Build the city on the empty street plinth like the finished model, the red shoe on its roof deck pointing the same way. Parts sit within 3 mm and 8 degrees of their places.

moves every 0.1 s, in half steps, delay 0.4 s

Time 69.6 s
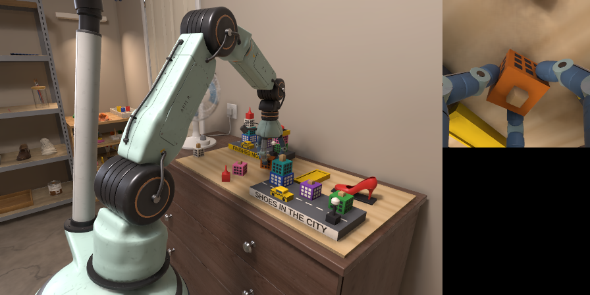C518 R541577476500600500549500587041t500475646i526514646m474514646e494481413

R547468411498516500500
R550478408498514500500
R550482408500514500500
R550482408500514500500
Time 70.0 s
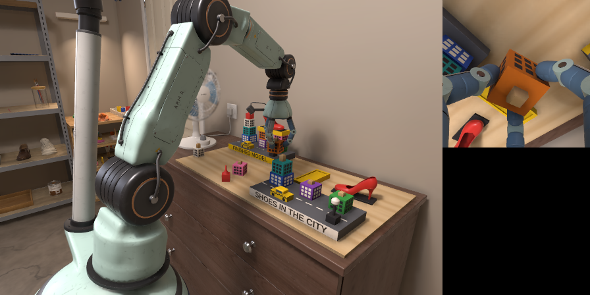C518 R546562467500600500558500582041t500475646i526514646m474514646e491475405

R548482407498514500500i482493493m519493493
R547486411498514500500
R541502424498512500500
R532520439498512500500
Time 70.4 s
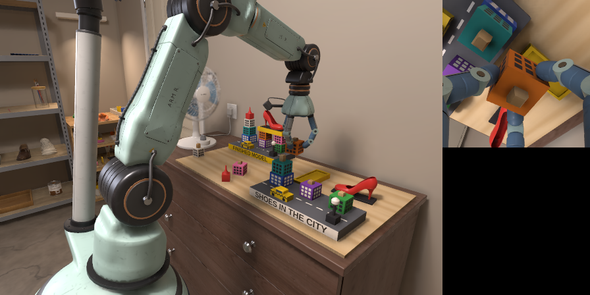C518 R558555445499600501568500574041t500475646i526514646m474514646e490472396

R520536461498512500500
R509542483498508500500
R503530496
hold
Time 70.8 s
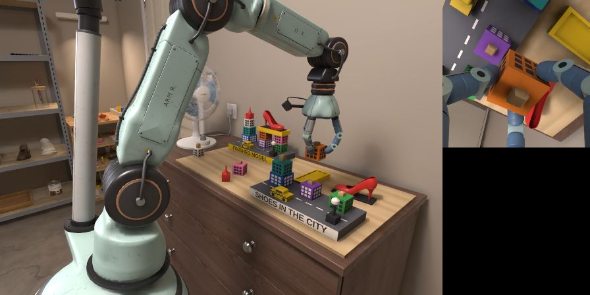C518 R567555427499600500575500567041t500475646i526515646m474515646e491471391

hold
Rt500510496i481493493m519493493
R496500499500502498500
R481508492
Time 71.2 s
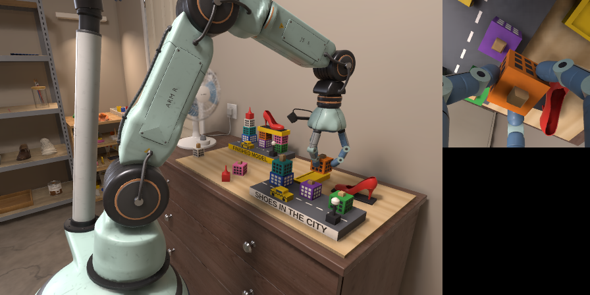C518 R569562423499600500578501563041t500475646i526515646m474515646e494472391

R466516485
R464520485500500498500
R474520489
R487520493
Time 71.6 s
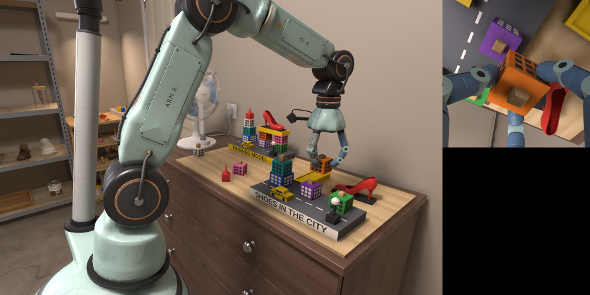C518 R569562423500600500578500562041t500475646i526515646m474515646e494472391

R496518497
R500518500i480494492
R500516500
hold
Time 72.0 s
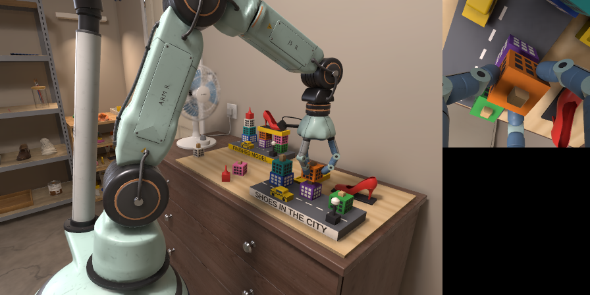C518 R562566420501600500578499562041t500475646i526515646m474515646e488469389

R500502500
Rt500509497i481493493m519494493
hold
Rt500507498i486495495m515495495
